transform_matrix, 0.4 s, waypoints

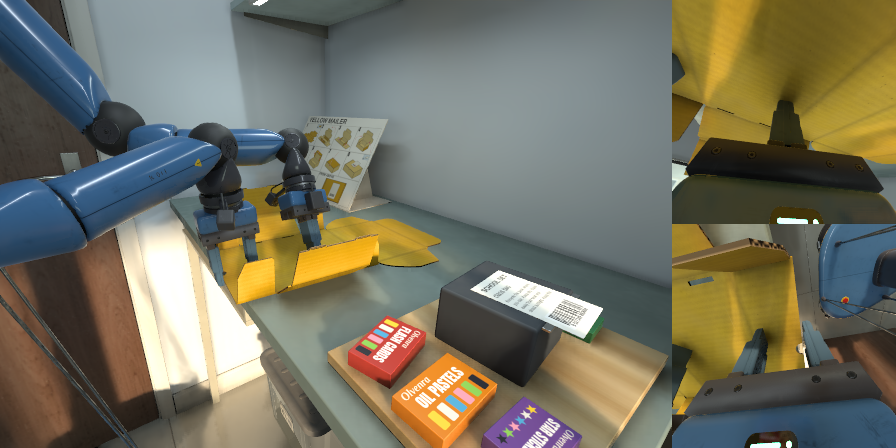R 416 -37 15, 7 0 -100, -100 0 -7, 50. L 579 -33 19, 1 -44 -90, 97 23 -10, 0. Base. Camera 299 -579 298, 49 81 -34, 86 -52 1
right matrix: 0.001 -0.998 0.067 0.416 -1.000 -0.001 0.001 -0.037 -0.001 -0.067 -0.998 0.015; gripper: 0.050
left matrix: -0.249 0.968 0.008 0.579 0.867 0.227 -0.443 -0.033 -0.431 -0.103 -0.896 0.019; gripper: 0.000
base: 0.000 0.000 0.000

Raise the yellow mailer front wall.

right matrix: 0.000 -0.998 0.064 0.433 -1.000 0.000 0.002 -0.037 -0.002 -0.064 -0.998 0.015
left matrix: -0.255 0.967 0.000 0.574 0.869 0.229 -0.438 -0.032 -0.424 -0.112 -0.899 0.003
